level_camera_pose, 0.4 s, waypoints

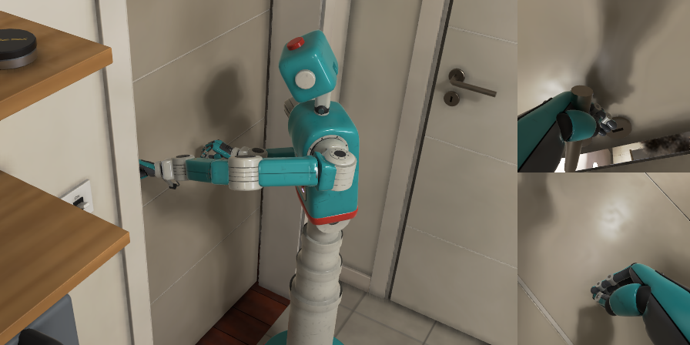R -123 1096 1653, -78 57 24, -55 -82 17, 0, tips 8 29 81, 15 32 82, 2 32 83, -8 33 80, -18 33 72. L -309 1012 1395, -77 47 -44, 61 33 -72, 0, tips 9 -46 71, 13 -22 77, 3 -25 78, -8 -28 81, -18 -34 72. Camera 1974, 2 57 82, 100 -4 0
R469774663422557524445418517000t500500500i500500500m500500500r500500500l500500500 L423753599423547456561533428000t500500500i500500500m500500500r500500500l500500500

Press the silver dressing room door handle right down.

R467774665t500503499i500498499m500499498 L417754602422548459559534427000t506486486i499511492m501503498l501502500
